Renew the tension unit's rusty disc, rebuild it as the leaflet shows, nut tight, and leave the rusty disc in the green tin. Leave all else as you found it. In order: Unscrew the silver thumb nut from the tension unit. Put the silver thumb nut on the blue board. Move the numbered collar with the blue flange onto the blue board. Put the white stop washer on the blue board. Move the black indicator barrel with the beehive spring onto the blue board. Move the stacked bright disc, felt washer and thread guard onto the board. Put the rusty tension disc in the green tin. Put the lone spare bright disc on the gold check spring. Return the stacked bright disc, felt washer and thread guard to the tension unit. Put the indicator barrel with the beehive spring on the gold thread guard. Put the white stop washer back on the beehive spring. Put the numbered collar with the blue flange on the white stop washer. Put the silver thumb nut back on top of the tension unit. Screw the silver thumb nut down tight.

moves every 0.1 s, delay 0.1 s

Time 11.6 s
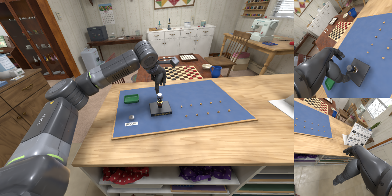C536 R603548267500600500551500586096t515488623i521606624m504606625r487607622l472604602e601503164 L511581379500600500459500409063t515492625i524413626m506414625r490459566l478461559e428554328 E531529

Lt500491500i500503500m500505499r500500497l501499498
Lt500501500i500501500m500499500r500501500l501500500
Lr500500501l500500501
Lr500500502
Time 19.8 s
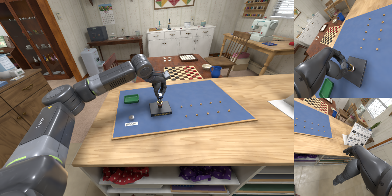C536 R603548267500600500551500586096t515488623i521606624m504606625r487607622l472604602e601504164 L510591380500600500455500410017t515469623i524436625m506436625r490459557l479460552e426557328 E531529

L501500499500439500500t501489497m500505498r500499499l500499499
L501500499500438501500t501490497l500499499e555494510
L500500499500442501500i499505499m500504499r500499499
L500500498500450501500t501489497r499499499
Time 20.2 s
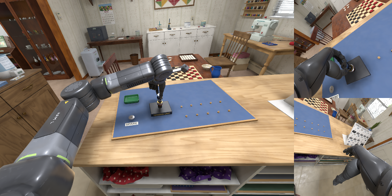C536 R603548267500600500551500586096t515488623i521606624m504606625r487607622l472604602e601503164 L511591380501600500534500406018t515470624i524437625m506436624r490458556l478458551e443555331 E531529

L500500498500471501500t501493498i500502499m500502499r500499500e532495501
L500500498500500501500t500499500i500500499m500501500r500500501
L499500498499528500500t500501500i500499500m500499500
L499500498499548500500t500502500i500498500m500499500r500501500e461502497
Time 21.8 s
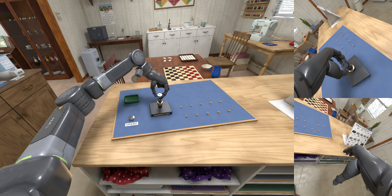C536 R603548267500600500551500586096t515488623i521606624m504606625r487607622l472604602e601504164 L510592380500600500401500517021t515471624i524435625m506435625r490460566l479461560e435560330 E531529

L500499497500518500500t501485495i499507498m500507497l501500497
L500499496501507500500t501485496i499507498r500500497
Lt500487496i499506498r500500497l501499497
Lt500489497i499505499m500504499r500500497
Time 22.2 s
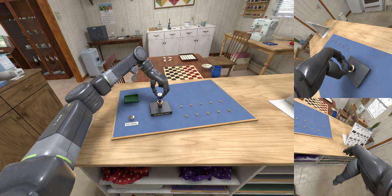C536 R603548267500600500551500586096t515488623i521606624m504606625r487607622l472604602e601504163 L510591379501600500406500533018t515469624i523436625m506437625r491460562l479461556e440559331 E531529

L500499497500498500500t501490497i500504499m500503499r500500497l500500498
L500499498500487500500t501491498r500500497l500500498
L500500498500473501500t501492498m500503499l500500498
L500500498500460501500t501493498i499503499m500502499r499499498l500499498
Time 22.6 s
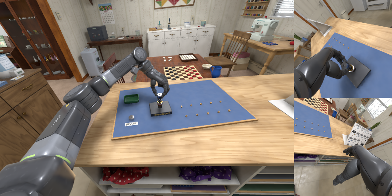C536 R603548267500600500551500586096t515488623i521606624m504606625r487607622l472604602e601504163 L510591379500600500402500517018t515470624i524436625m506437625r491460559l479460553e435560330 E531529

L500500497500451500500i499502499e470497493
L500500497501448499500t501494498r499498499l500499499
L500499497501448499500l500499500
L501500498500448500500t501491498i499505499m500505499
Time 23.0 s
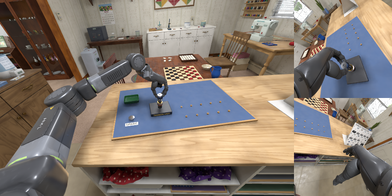C536 R603549267500600500551500586096t515488623i521606624m504606625r487607622l472604602e601504164 L510592380500600500412500453019t515469624i523435625m506436625r490458557l479459552e423558327 E531529

L501500498500446500500t502488497i499507498m500506498r500499499l500499499
L501499498500444500500t502487496
L501499498500441500500t502488497r500499499
L501500498500440500500t502489497
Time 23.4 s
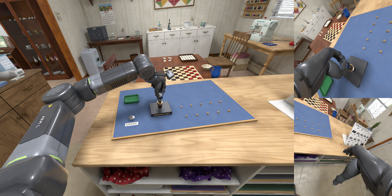C536 R603549267500600500551500586096t515488623i521606624m504606625r487607622l472604602e601504164 L510592380500600500467500406018t515469624i523436625m506437625r490458556l478458551e427556328 E531529

L501500499500438500500t502490497i499505498m500504498
L501499499500439501500i499505499e559495509
L501499498500446501500t502490497i500504499m500503499
L501499498500460501500t501492498i500503499e544494502
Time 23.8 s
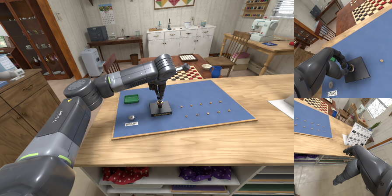C536 R603548267500600500551500586096t515488623i521606624m504606625r487607622l472604602e601503164 L510591380501600500543500410018t515470624i523436625m506437625r490457556l478458551e445554331 E531529

L500500498500488501500t501497500i500501500m500501500
L500499498500518501500t500501500i499500500m500500499
L499500498499542500500t501501500i500499500m500499500e466500498
L499500498499555500500t500502500i500498500m500498500
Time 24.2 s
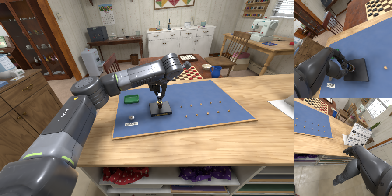C536 R603548267500600500551500586096t515488623i521606624m504606625r487607622l472604602e601503164 L511591380500600500533500406021t515471624i523435625m506436625r490457556l478458551e443553331 E531529

L499500498499560500500t500502500i500497500m500497500
L499500497500562500500t500503500m500497500
L500500498500559499500i500499500e469507492
L499501498500556499500t500502500i500499500m500498500r500501502l501502502
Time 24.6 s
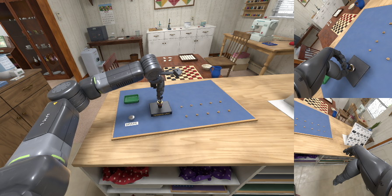C536 R603548267500600500551500586096t515488623i521606624m504606625r487607622l472604602e601504164 L510591379499600500455499411027t515474624i523432625m506432625r490457556l478458551e426555328 E531529

L500500499500553499500r500502506l501503503
L500500499500552499500t500501500i500499500r500500505l500502505
L500500499500552499500t500495500i500504500m500504500r500501507l500501507
L500500498499553499500r500501505
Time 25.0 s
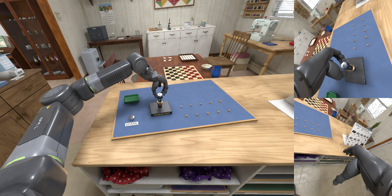C536 R603548267500600500551500586096t515488623i521606624m504606625r487607622l472604602e601504164 L510591380499600500408500461027t515474624i523432625m506432625r490459563l478461557e424558327 E531529

L500501498499553500500
L501501497500548500500t501498499i500501500m500500499
L500500497501537499500t501491497i500503499m500503499r500500498l501499498
L500500497500511499500t501483495i499507498m500506498r500500497e518495503
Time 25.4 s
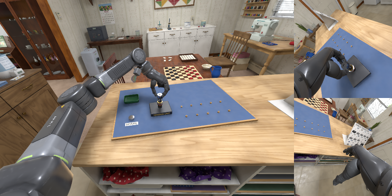C536 R603548267500600500551500586096t515488623i521606624m504606625r487607622l472604602e601504164 L510591380500600500403500522020t516471624i524435625m506435624r490460565l479461559e437560330 E531529

L500500498500483500500t501480493i499509497m500508497r500500497l501500497
L500499498501461501500t501480493r500500497l501500497
L501500498501451501500i499509497m499508497r500500497
L501499498501448500500t502481494r500500497l500500498
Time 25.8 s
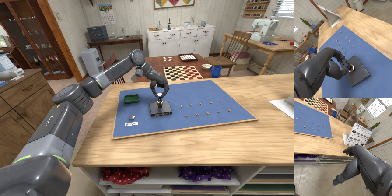C536 R603548267500600500551500586096t515488623i521606624m504606625r487607622l472604602e601504164 L510591380499600500401499484017t516469623i524437625m506436624r490460561l479461556e427558328 E531529

L501500498500448499500t502482494i498508498r500500497l500500498
L501500498500447499500t502483495l500500498
L501500498500446500500t501484495i499507498m500507498r500499497l500499498
L501500499500444500500t501485496i499506498m500506498l500499498
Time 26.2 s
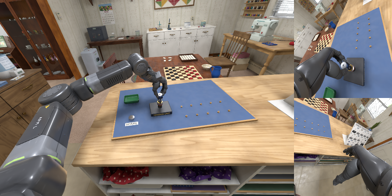C536 R603548267500600500551500586096t515488623i521606624m504606625r487607622l472604602e601504164 L510591379500600500435500424017t516469624i523436625m505436624r490460558l479460553e423556327 E531529

L501500499500442500500t501486496
L500500499500440500500t501487496i499505499r500499499l500499499
L500500499500438501500t501487496m500505498
L500500499500439501500t501488497i499505499r499498499l500499499e558495508
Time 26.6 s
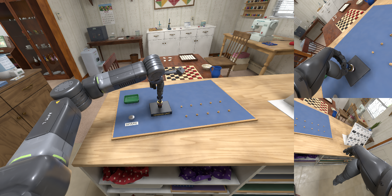C536 R603548267500600500551500586096t515488623i521606624m504606625r487607622l472604602e601503164 L511591379501600500508500400018t515469624i523437625m506436624r490459557l478459551e436554330 E531529

L500500499500447501500i499504499
L499500498500463501500t501492498i500503499m500503499r500499500e540494502
L499500498500492501500t500497499i500501500m500501500r501501500
L499500498500520501500t500501500i500499500m500499500l500500501
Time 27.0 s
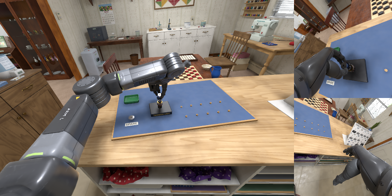C536 R603548267500600500551500586096t515488623i521606624m504606625r487607622l472604602e601503164 L510591379500600500555500416019t515470624i524436625m506436625r490458556l478458551e449551331 E531529

L499500498500543500500t500501500i500498500m500499500r500501500e464501497
L499501498500556500500t500501500i500498500m500498500
L499500498500562500500t500502500i500498500m500497500
L499501497499562500500t500503500i500497500m500497500
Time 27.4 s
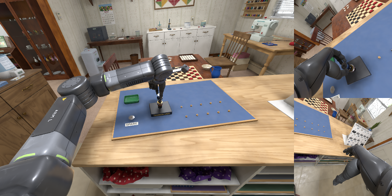C536 R603549267500600500551500586096t515488623i521606624m504606625r487607622l472604602e601504164 L510591380499600500492500400023t515472624i524434625m506434625r490459556l478458552e433553330 E531529

L500500498500559499500e471508493
L501500498500557499500t500502500i500498500r500500503l501502502
L500500499500554499500t500502500m500499500r500501504l500501502
L500499499500553499500i500499500r499499505l501502505
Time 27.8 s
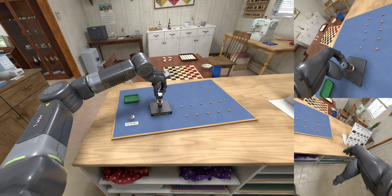C536 R603548267500600500551500586096t515488623i521606624m504606625r487607622l472604602e601503164 L510591379498600499425498433029t515475624i524431625m506432625r490459559l478460553e423555327 E531529

L500500499500552498500t500495500i500504500m501503501r500501507l501501506
L501500498500553498500t500495500r500501506l501501505
L501500498500552499500t500495500i500505500m500504500
L501500497501547499500t500497499i500501499m500501499r500500501e547499511
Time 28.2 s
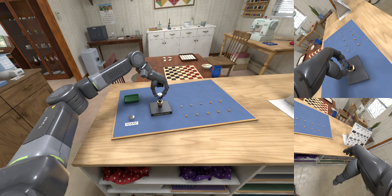C536 R603548267500600500551500586096t515488623i521606624m504606625r487607622l472604602e601503164 L510591380500600500400500497022t515471624i524435625m506434626r490460566l479461559e430559329 E531529

L500500497501538500500t500491497i499504499m500504498r500499498l500500499
L500500497501523500500t501483495i499507498m500507497r500500497l500500497
L500500497500510500500t501481494i499508498m500508497r500500497l501500497
Lt501481494i499508498m499508497r500500497
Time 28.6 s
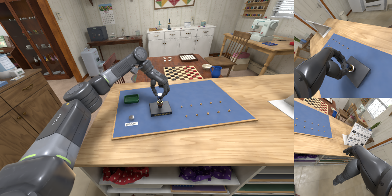C536 R603548267500600500551500586096t515488623i521606624m504606625r487607622l472604602e601504164 L510591379501600500405501533017t516469624i523437625m506436624r490460563l479461557e440558331 E531529

Lt501481494i499508498m499509497r500500497l501499498
Lt500483495i499507498m500508498r500500497l500500498
L501500498501491501500t500485495m500507498r500500497l500500498
L501500498501478501500t500487496i499505498m500506498r500500497l500500498
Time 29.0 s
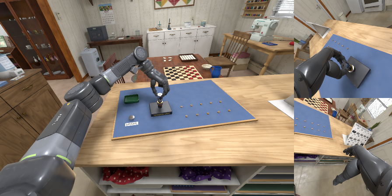C536 R603548267500600500551500586096t515488623i521606624m504606625r487607622l472604602e601504164 L510591380500600500404500530017t516469624i523438625m506437625r490460560l479461554e439558331 E531529

L500500498501463500500t500489497i500503499m500504498l500499498
L500500498500453500500t499491498m500503499r500499498l500499498
L500500498500449500500t499492498i500502500e474494493
L500500498500448500500t500493498l500499499
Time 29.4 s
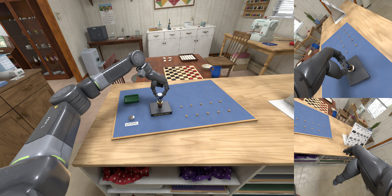C536 R603548267500600500551500586096t515488623i521606624m504606625r487607622l472604602e601504164 L510591379499600500404499474018t515469624i524437625m506436625r491459557l479460552e426558328 E531529

L500500498501448499500r499499499
L501501498500448499500t501494499m500503499l500499499
L501501499500447500500t501495499r499498499e516500505
L501500499500444500500i499502499r500499500l500500501
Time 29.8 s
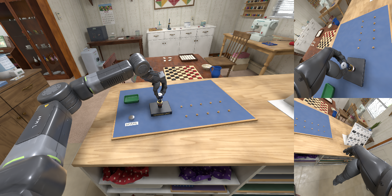C536 R603548267500600500551500586096t515488623i521606624m504606625r487607622l472604602e601504164 L510591380500600500443500418018t516470624i524437625m507435625r490458556l478458551e424555327 E531529

L501500499500441500500t500496499r500500501
L500501499500439500500i499501500r500500502e548491511
L500500499500438500500
L500500498500444501500t501494499e554492506
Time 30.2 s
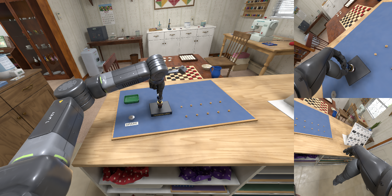C536 R603548267500600500551500586096t515488623i521606624m504606625r487607622l472604602e601503164 L510591380501600500519500402019t516470624i523436625m507436625r490458558l478459552e438553331 E531529

L500500498500453501500i500502499
L500500498500477501500t500497499i500501499m500501499
L500500498500506500500t500501500i500499500m500499500
L500500498500534500500
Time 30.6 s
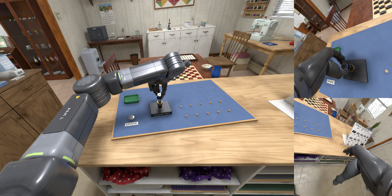C536 R603548267500600500551500586096t515488623i521606624m504606625r487607622l472604602e601503164 L510591380500600500551500414020t516471624i523436625m507435625r490458558l478459552e448552331 E531529

L499501498500550500500t500502500i500498500m500498500e458502496
L499501498500559500500t499502500i500498500m500497500
L499500498500562500500t500503500i500497500m500496500
L500500498500561500500t500503500i500497500
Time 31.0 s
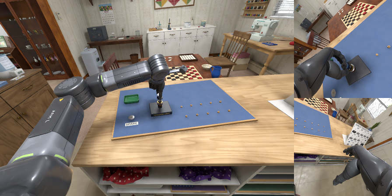C536 R603548267500600500551500586096t515488623i521606624m504606625r487607622l472604602e601503164 L510591380499600499482499402026t516474625i523433625m507432625r490458558l478459552e430553329 E531529

L500500498501558499500i500497500r500500502l500501502
L501499498500555498500l501502503e487507496
L500499499500553498500t499501500r500503504l500501502
L500499499500553499500t499497500i500502500m500502500r500502506l501501506
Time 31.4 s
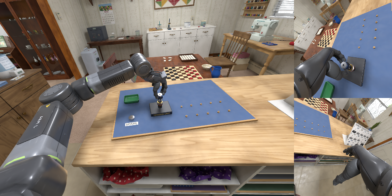C536 R603548267500600500551500586096t515488623i521606624m504606625r487607622l472604602e601504164 L510591379499600499420499440030t516476625i523430625m507431625r490458561l478460555e423556327 E531529

L501500499501553499500t499494500i500504500m500504500
L501499498500554499500t500495500i500504500m500504500
L501500498500550499500t500499500i500502500m500501500r500500501
L501500497500543499500t501494498i500503499m500502499l500500499
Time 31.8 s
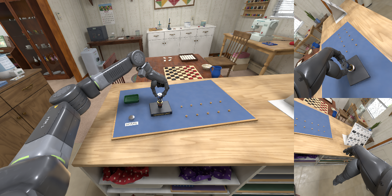C536 R603548267500600500551500586096t515488623i521606624m504606625r487607622l472604602e601504164 L510591380500600500400500505022t515471625i523434625m507434625r490460566l479461560e432559329 E531529

L500500497500522499500t501486496i499506498m499506498r500500497l500500497
L500500497500494500500t502479493i499509498m499509497l501500497e502498500
L500500498501468501500t501479493i499508498r500500497
L500500498501453501500m500509497r500500497l501499497
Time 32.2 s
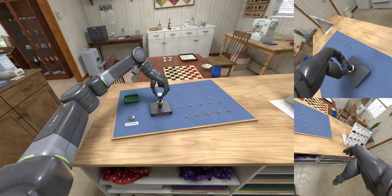C536 R603548267500600500551500586096t515488623i521606624m504606625r487607622l472604602e601504164 L510591379500600500400500508017t516468624i523437625m506436624r490460563l479461557e432558329 E531529

L501500498501448500500t501483494m500508497
L501500498501447499500t501485495i499506498m500507497r500500497l500500498
L501500498500448499500t501487496i499505499m500506498r500499497l500500498e492489497
L501500498500448500500t500488496i499504499l500500498e504494501
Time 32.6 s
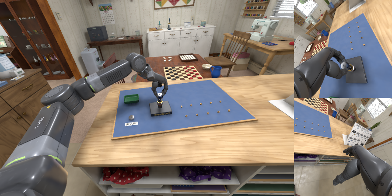C536 R603548267500600500551500586096t515488623i521606624m504606625r487607622l472604602e601504164 L510591379500600500419500442017t516469624i523437625m506436624r490460559l479460554e422556327 E531529

L501500499500447500500t500488497m500505498r500499498l500499498
L501500499500445500500t500489497r500499498l500499498
L500500499500442500500t501490497i500503499
L500500499500439500500m500504499r500499499l500499499e548493511
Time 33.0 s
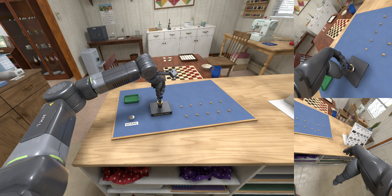C536 R603548267500600500551500586096t515488623i521606624m504606625r487607622l472604602e601503164 L510591379500600500478500402018t515469624i523437625m506435625r490458557l478459551e430554329 E531529

L500500499500438500500t500491497r499499499
L500500499500443501500e556493506
L500500498500453501500
L500500498500477501500t500495499i500501500m500502499e529494501
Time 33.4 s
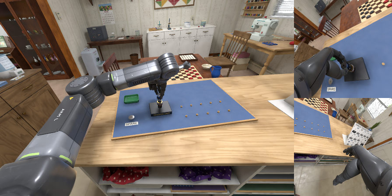C536 R603548267500600500551500586096t515488623i521606624m504606625r487607622l472604602e601503164 L511591380500600500550500414018t515470624i524437625m507435625r490458556l478458551e447552331 E531529

L499500498500506500500t501500500i500499500m500500499r501500500
L499500498500534500500t501501500i500499500m500499500
L499500498500551500500t500502500i500498500m500498500e458502496
L499500498500559500500t499502500i500498500m500497501
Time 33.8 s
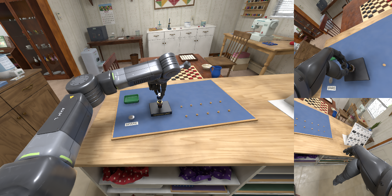C536 R603548267500600500551500586096t515488623i521606624m504606625r487607622l472604602e601503164 L510591380500600500523500403022t517472624i524435625m507434625r491458556l478458551e440551331 E531529

L499500498500562500500t499502500i500497500m500496500
L500500498500561499500m500498500
L501500498500558499500
L501499498501556499500t500502500i500499500r499500503l500502504e487508496
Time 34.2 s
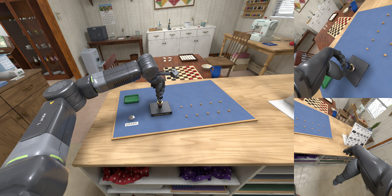C536 R603548267500600500551500586096t515488623i521606624m504606625r487607622l472604602e601504164 L510591380499600499446499416027t516474624i524432625m507431625r491458556l478458551e425554327 E531529

L500499498501554499500i500499500m500499500r499501504l500501503
L500499499500552498500t499498500i500500501m500501500r500502509l501502508
L501500499500552498500t499495500i500503500m500504500
L501500499500553499500i500504500
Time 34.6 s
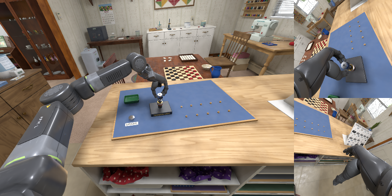C536 R603548267500600500551500586096t515488623i521606624m504606625r487607622l472604602e601504164 L510591380499600500404499471025t515473624i524432625m507432625r490460565l479461559e425557328 E531529

L501500498500550499500i500504500m500504500
L501500497500544499500t501497499i500502500m499500500
L500500496500531499500t501489497i499505499m499504499r500500498l500500498
L500500497501516500500t501481494i499508497m500507497r500500497
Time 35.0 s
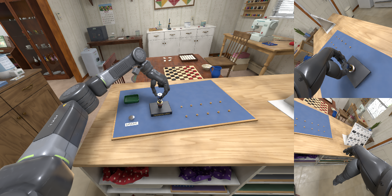C536 R603548267500600500551500586096t515488623i521606624m504606625r487607622l472604602e601504164 L510591380501600499404501529019t516470624i524436625m506435625r490460565l479461559e439559331 E531529

Lt501482494m500507497l501500497
Li499507498m500507497r500500497l501499497
Lt500485496r500500497
L501499498500496500500t500486496i499506499m500506498r500500497l500500498e507496501
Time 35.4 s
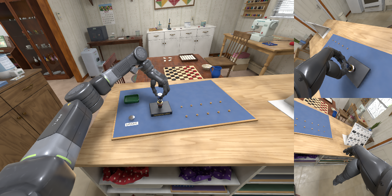C536 R603548267500600500551500586096t515488623i521606624m504606625r487607622l472604602e601504164 L510591380500600500405500533017t516469624i524437625m506436624r490460561l479460556e440558331 E531529

L501500498500484500500i499505499r500500497l500500498e492497499
L500500498501470501500t500487496i499504499m500505499l500500498
L500500498501458501500t500489497i499503499m500503499r500499497l500499498
L500500498501451500500t500495499i499500500m500501500l500499498
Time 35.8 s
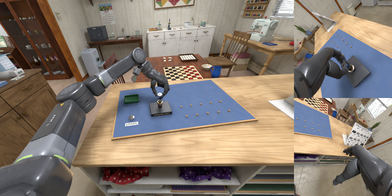C536 R603548267500600500551500586096t515488623i521606624m504606625r487607622l472604602e601504164 L510591380499600500400499499017t516469624i524437625m506436625r491460558l479460553e430557329 E531529

L500500498500449499500r499499499
L501500498500449499500i500501500m500502499r499498500
L501500498500450500500i500502499
L501500498500449500500
